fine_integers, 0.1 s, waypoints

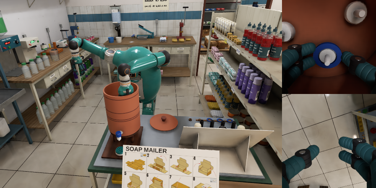R 291 -394 1110, 0 0 -100, 2 100 0, 28, tips 0 -23 145, 12 22 146, -12 22 147. L 587 177 1075, 0 0 -100, -67 74 -1, 36, tips 0 26 144, 12 -27 146, -12 -27 146. Base. Camera 1433 622 1666, -81 -34 -47, -36 93 -4
29121,-39426,111006,-286,-31370,-54,2792,0,-2302,14508,1152,2208,14642,-1151,2194,14669,58650,17654,107538,-11312,29302,-84,3603,0,2616,14435,1151,-2690,14597,-1152,-2706,14640,0,0,0

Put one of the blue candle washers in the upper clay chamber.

29123,-39459,111047,-303,-31437,-37,2815,0,-2322,14501,1152,2215,14639,-1152,2233,14670,58659,17640,107506,-11295,29260,-169,3314,0,2516,14435,1152,-2492,14519,-1151,-2606,14640,20,-38,4
